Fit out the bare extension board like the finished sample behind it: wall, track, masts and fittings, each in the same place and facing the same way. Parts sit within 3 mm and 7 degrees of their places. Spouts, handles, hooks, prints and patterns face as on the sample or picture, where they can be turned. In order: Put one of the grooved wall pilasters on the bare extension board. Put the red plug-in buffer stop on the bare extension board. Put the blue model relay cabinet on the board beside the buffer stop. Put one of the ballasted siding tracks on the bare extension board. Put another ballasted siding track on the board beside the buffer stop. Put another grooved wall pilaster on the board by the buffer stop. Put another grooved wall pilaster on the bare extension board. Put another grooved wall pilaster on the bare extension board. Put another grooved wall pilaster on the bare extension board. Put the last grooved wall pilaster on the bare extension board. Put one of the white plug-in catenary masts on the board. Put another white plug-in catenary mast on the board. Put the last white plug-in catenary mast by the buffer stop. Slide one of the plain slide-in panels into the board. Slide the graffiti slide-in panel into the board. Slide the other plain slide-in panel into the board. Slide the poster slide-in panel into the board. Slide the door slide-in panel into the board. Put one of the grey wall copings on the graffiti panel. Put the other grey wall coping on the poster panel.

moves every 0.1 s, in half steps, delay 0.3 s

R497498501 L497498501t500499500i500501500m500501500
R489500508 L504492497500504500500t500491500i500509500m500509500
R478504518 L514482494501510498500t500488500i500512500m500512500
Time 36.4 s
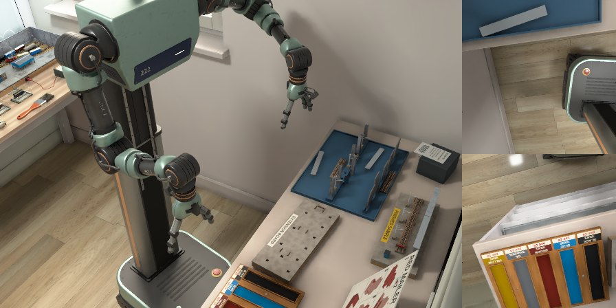C540 R462781493500600500567500575126t500425646i512574647m488574647e406749544 L551785634500600500433500426126t500575645i512426647m488426647e515705702

R460508531 L531470487499518497500t500489500i500511500m500511500
R446508547 L547456481499526497500t500492500i500511500m500511500
R434510556 L559446476499534497500t500493500i500511500m500511500
R427512562 L567442473500538496500t500494500i500511500m500511500
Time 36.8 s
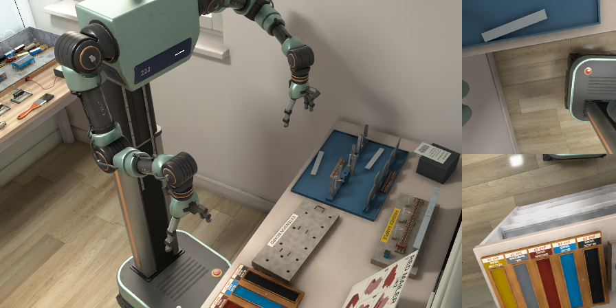C540 R459782496500600500567500575126t500425646i512574647m488574647e404749545 L553782633500600500429500429112t500565646i512436647m488436647e515705701

R421516568 L572438471500540496500t500494500i500511500m500511500
R421518568 L571436470500542496500t500494500i500511500m500511500
R421524568 L571436470500542496500t500493500i500511500m500511500
R423532565 L572438471501540494500t500492500i500511500m500511500
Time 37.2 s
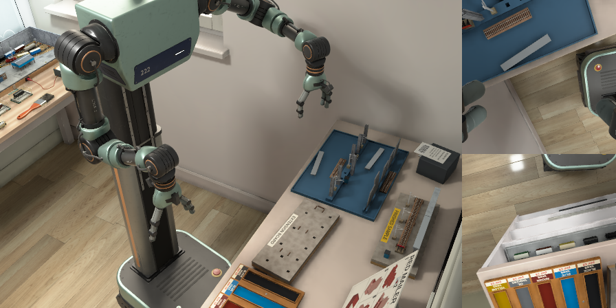C540 R443785510500600500567500575126t500425646i512574647m488574647e386749561 L569770627503600499412502452089t500556646i512450647m488450647e521711692

R428546560 L573438469503540495500t500491500i500512500m500512500
R436556553 L571438470503540495500t500491500i500512500m500512500
R440568548 L566440470503540495500t500491500i500512500m500512500
R444576546 L563444473501538494500t500491500i500513500m500513500
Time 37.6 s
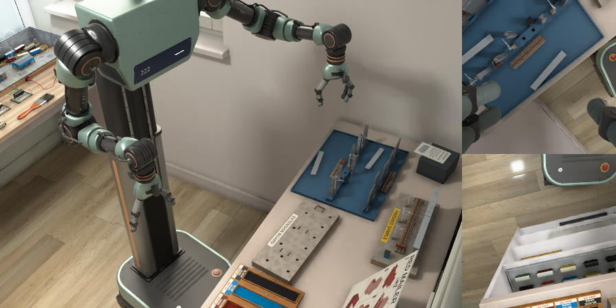C540 R427792524500600500567500575126t500425646i512574647m488574647e368742577 L585757621505600498402504481067t500547646i512463647m488463647e528718676

R447582543 L551454478501530494500t500489500i500507500m500507500
R450582542 L534466486502520496500t500488500i500506500m500506500
R450582542 L517480493502512496500t500487500i500504500m500504500
R451580540 Lt500493499i500502499m500502499
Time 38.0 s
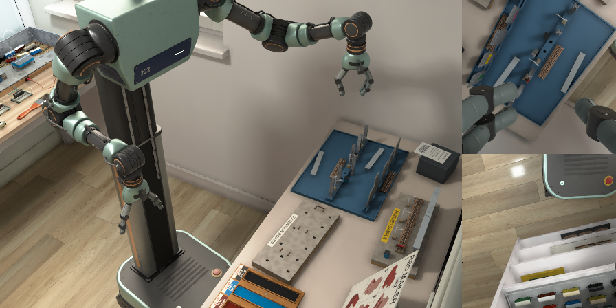C540 R417806533500600500567500575126t500425646i512574647m488574647e359735584 L598746616507600497400507505045t500538646i512476647m488476647e534718663

R451574540 Lt500490496i500509497m500509497
R454566538500498500500 Lt500495500i500501500m500501500
R462554532 Lt500490497i500507498m500507498
R471540523 L498498499t500483494i500512496m500512496
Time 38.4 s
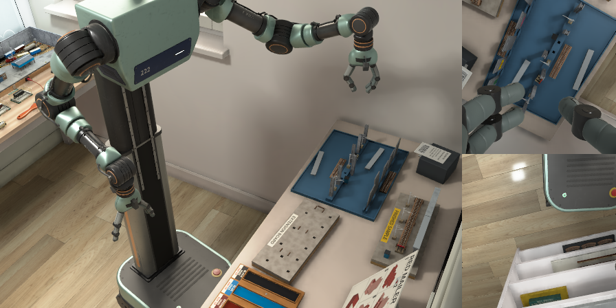C540 R407824542500600500567500575126t500425646i512574647m488574647e354730589 L602743614508600498401509512027t500525646i512480646m488480646e537717657

R480522513 Lt500498500i500501500m500501500
R491508504 Lt500506503i500493502m500493502
hold
hold
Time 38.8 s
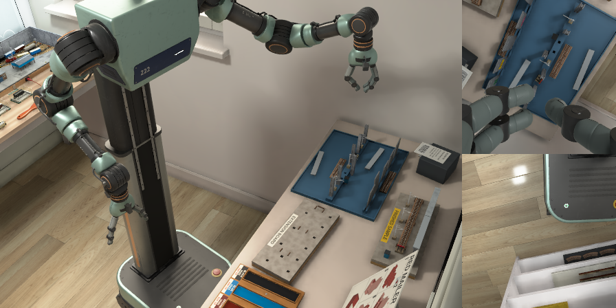C540 R400834548500600500566500575126t500425646i512574647m488574647e353728590 L602743614509600498401509512003t500511641i512490644m488490644e537717657

hold
hold
R497500501 L496496500
L494494499
R496498500
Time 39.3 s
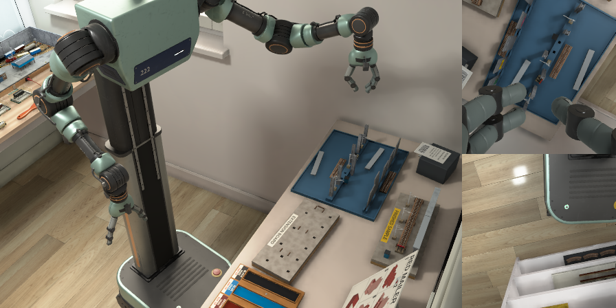C540 R399835548500600500566500575126t500425646i512574647m488574647e352728590 L602743614509600498401509512021t500519645i512481646m488481646e537717657

hold
hold
R498500499
R498504499 L497502501
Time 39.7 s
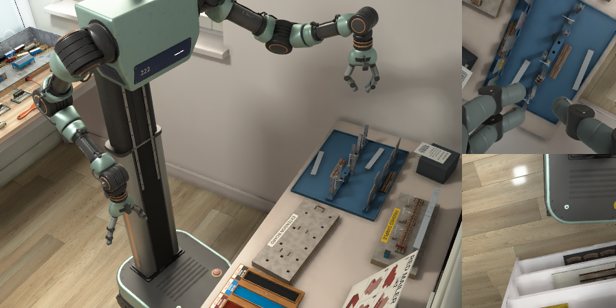C540 R399835548500600500566500575126t500425646i512574647m488574647e352728590 L602743614509600498401509512021t500520645i512481646m488481646e537717657

R498514499e502514501 L497510501e500512500
R498526499e499528502 L497524501e501528498
R497538501e499540502 L496536500e501540498
R497546501e502544501 L496544500e500544500
R497554501e504548497 L497552501e497548501
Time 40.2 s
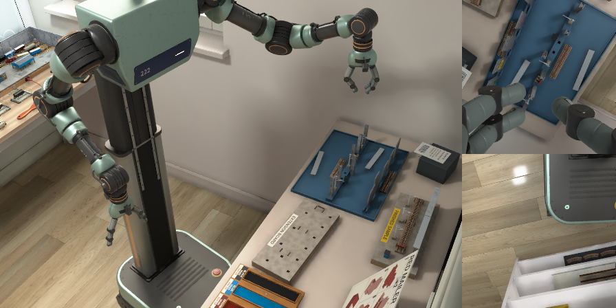C540 R399837548500600500566500575126t500425646i512574647m488574647e352729590 L602745614509600498401509512021t500520645i512481646m488481646e537718657

R498546499e503544499 L498546499e498544499
R497542501e502542501 L496540500e501542498
R498540499e500542500 L496536500e501540498
R497542501e500542500 L497540501e500542500
